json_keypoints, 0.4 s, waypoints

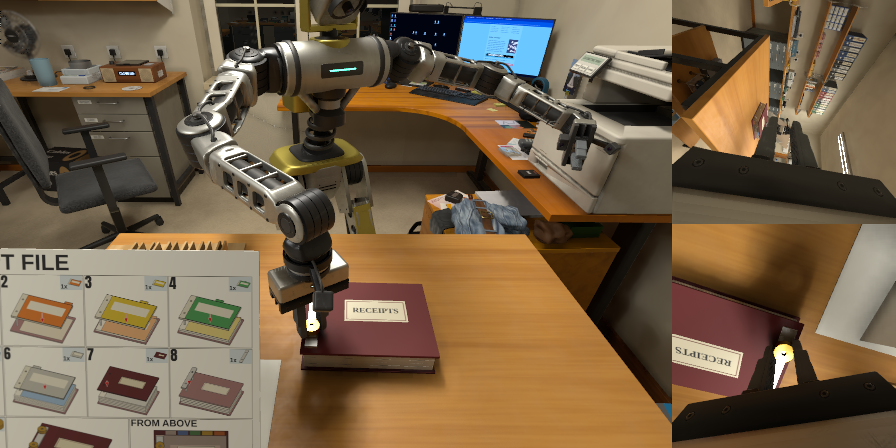R 581 -306 868, 1 0 -100, 3 -100 0, 24. L 516 417 988, 58 -80 -11, 3 -11 99, 19. Base. Camera 954 -458 1327, -74 39 -55, 46 89 1
{"right": {"points": [580.1, -305.9, 987.8, 580.1, -283.5, 867.8, 581.6, -327.7, 867.7]}, "left": {"points": [445.6, 513.4, 1001.2, 516.2, 414.7, 1007.5, 515.1, 419.1, 969.1]}, "base": [0.0, 0.0, 0.000]}

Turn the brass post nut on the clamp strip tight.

{"right": {"points": [580.0, -305.6, 988.2, 592.3, -280.0, 868.3, 569.4, -331.3, 868.2]}, "left": {"points": [445.4, 513.5, 1001.3, 516.0, 414.8, 1007.6, 514.9, 419.2, 969.2]}}
